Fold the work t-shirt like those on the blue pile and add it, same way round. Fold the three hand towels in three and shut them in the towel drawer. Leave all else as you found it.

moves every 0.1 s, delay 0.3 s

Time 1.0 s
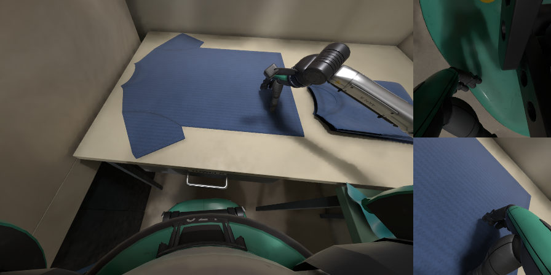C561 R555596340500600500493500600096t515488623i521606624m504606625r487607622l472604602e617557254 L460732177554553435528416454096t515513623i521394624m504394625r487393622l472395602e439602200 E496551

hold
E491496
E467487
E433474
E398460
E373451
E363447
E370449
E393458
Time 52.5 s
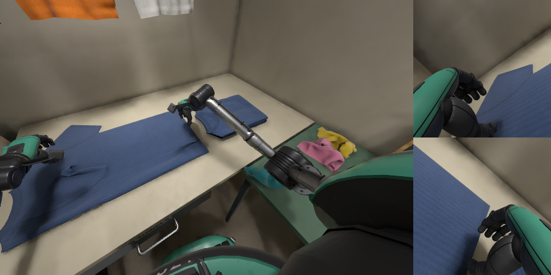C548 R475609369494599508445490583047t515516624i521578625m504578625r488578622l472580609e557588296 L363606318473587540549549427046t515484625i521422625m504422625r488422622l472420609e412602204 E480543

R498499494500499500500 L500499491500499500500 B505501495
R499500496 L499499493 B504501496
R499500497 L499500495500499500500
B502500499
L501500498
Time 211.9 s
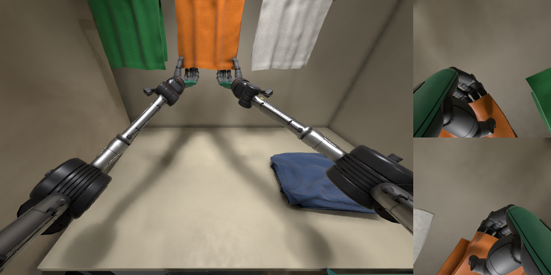C535 R522524411489428569470568567038t515522624i521574625m504576625r487575622l472577609e576558291 L474523413510428569470432433039t515479624i521426626m504423625r488426622l473423610e430567291 E500530

Rt499500500i500499500m500499500r500499500l500499500 Lt500492499i500505499m500501500r500505500l500506500
Rt500506499i500495500m500497500r500497500l500497500 Lt501483496i500510498m500504499
Rt499497501i500500501m500499500l500498500 Lt502475492i500514496m500507498
Rt500501501i500497500m500496500l500498500 Lt503474490i499515496m500509498r500503500l500504500
Rm500496500l500499500 Lt502483493m500507498r500504500l500504500
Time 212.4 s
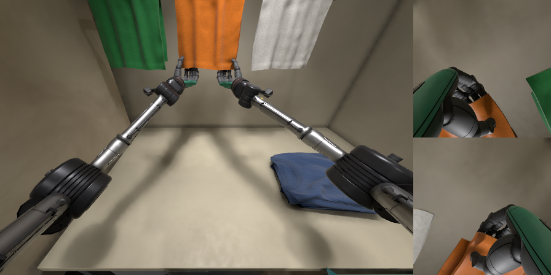C535 R522524411489428569470568567027t516528623i521569625m504572625r487569622l473571609e576558291 L474523413510428569470432433033t516477624i521430625m504427625r488430622l473427610e430567291 E500530

Lt501490497m500505499r500505500l500505500
Rt501507498i500495499m500499499r500495500l500495500 Lt501490496i500510497m500504499r500505500l500504500
Rt500502500i500498500m500499500r500498500l500498500 Lt502487495i500512496m500504500r500504500l500504500
Rt500503500i500496500m500496500r500496500l500496500 Lt502486494i500513496m500504500r500503500l500503500
Rm500497501 Lt501488495r500503500l500503500
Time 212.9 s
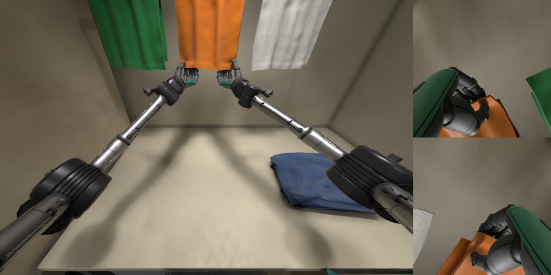C535 R522524411489428569470568567024t515528624i521566625m504567625r487566622l472568609e576558291 L474523413510428569470432433001t516455619i520441623m504438622r488437622l472435610e430567291 E500530

Rm500496500 Lt501490496i499512496r500503500l500503500
Rt500507498i500497499m500499499r500496500l500496500 Lt500494498i499510497m500501500r500503500
Rt501518494i500491497m500496498r500496500 Lt500498500i500508498m500500501l500502500
Rt502523491i499488496m500495498 Lt500500501i500507499m500499501
Rt502519492i499490497 Lt500498500i500508498m500500501r500501500l500501500
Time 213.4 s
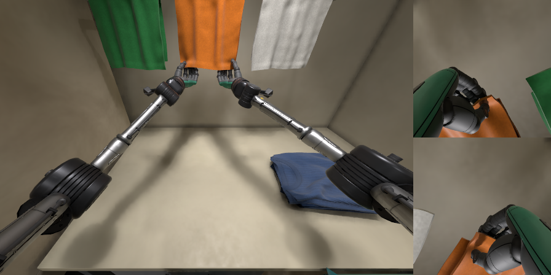C535 R522524411489428569470568567015t515532624i521561625m504563625r487562622l472564609e576558291 L474523413510428569470432433000t517454620i521441624m504442623r488442622l472440610e430567291 E500530

Rt503520491i499488496m500495499r500499500l500499500 Lt501487495i499513495m500504499r500501500l500502500
Rt503521490i500486495m500495499r500498500l500498500 Lt502480490i499517493m501506498r500502500
Rt503522489i500485494m500495498l500497500 Lt502479490i499518493m501506498
Rt503522489i499484494m500494498r500497500l500497500 Ll500501499
Rt503523489 Lm500505498r500501500
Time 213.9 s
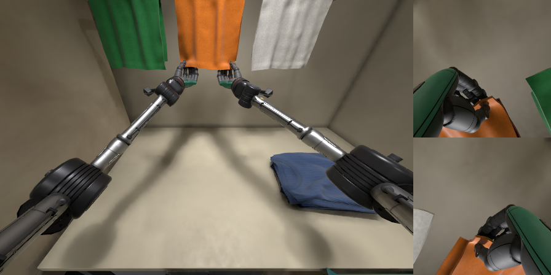C535 R522524411489428569470568567000t515543621i520557624m504559623r487558622l472560609e576558291 L474523413510428569470432433000t516456621i521442625m504442624r488445622l472443610e430567291 E500530

Lt502479489i499520492m500506497r500502500l500502500
Rt503524488i499483493m501494498r500498500l501498500
Lm500506498
Lt502478489
Rl500499500 Lr500501500
Rm500494497
Ri501482493 Li498521492m500506498l501501500
Lm500506497 B498500500
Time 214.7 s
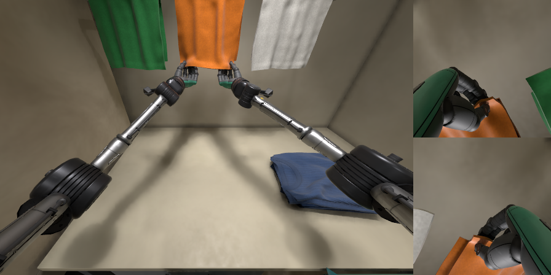C535 R522524411489428569470568567000t515543622i519557625m504557624r487553622l473554609e576558291 L474523413510428569470432433000t517454621i521442626m504444624r488448622l472446609e430567291 E500530

Lt503477488m501506497r500501500 B487500500
Rt502525488m501493498r500499500 Lm501506497l500501500 B472500501
Ri496483493 Li503522491 B457499501
Rl500499500 B448499501
Rt502525487i496481492m500493497r500499500l500498500 B444499500
Rm500492497r500498500 B449500500
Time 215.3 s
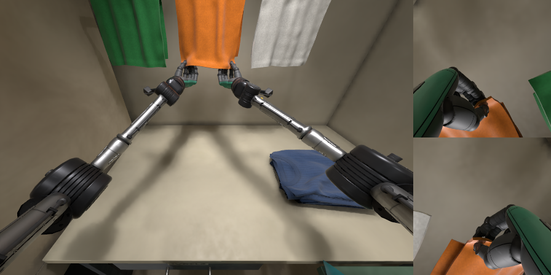C535 R522525411489429569470569566000t517544622i524556625m504556624r487552622l473554609e576558291 L474525413510429569471431434000t514455622i517442626m504446624r488449622l473447610e430566291 E500530

Rt503526487 B459500500
Ri500480492 B475500501
hold
Rt503526486m501492496l500499500
Ri492485493r500499500
